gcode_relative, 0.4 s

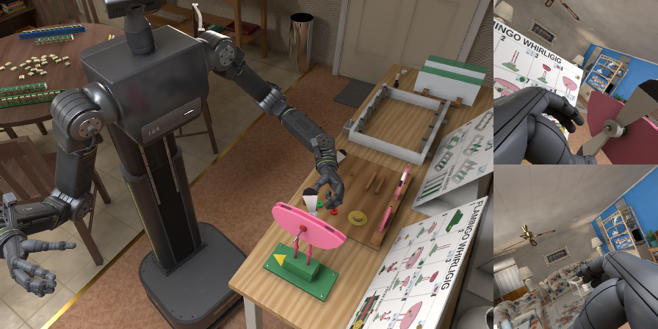R 345 -409 384, 67 70 -24, 73 -58 35, 81, tips 13 -10 103, 18 89 104, 3 90 105, -11 90 102, -24 88 86. L 514 180 202, 13 -97 -22, -98 -10 -14, 35, tips 12 -15 104, 20 -63 105, 5 -63 106, -8 -34 55, -18 -33 50. Base. Camera 868 -386 981, -54 47 -70, 69 73 -4

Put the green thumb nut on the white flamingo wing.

T2 G91 G1 X-20.2 Y26.6 Z-25.0 A15.3 B-2.5 C-6.0 S35.5
